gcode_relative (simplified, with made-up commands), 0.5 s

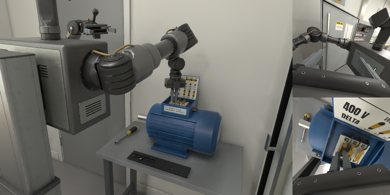R 647 -213 302, 0 0 -100, 64 -77 0, 10. L 370 61 673, -46 -89 -7, -88 46 -6, 110. Base. Camera -394 -632 701, 81 47 -33, 51 -86 2

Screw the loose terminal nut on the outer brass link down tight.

T1 G91 G1 X0.3 Y-0.9 Z1.5 A0.3 B-0.2 C-11.3 S6.7
